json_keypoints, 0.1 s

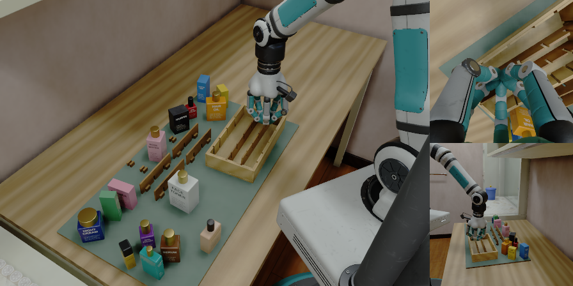R 469 57 860, -15 3 -99, 76 64 -9, 3, tips 0 -12 141, 8 -4 140, 5 6 141, -6 7 141, -8 -4 141. Base. Camera -215 538 1545, 66 -31 -69, -42 -91 1
{"arm": {"points": [486.9, 52.6, 978.3, 460.6, 49.0, 860.7, 478.4, 64.1, 858.6], "thumb": [0.0, -12.2, 141.5], "index": [8.1, -4.0, 140.4], "middle": [5.2, 6.4, 141.1], "ring": [-5.6, 6.8, 141.3], "little": [-7.9, -3.8, 140.6]}, "base": [0.0, 0.0, 0.000]}

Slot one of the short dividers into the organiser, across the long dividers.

{"arm": {"points": [478.0, 63.6, 982.0, 447.8, 54.8, 864.7, 477.3, 79.4, 861.5], "thumb": [0.0, -20.3, 146.5], "index": [19.7, -6.0, 146.5], "middle": [11.3, 15.4, 146.3], "ring": [-12.1, 15.8, 146.3], "little": [-19.4, -5.8, 146.7]}, "base": [-0.2, 0.1, 0.000]}
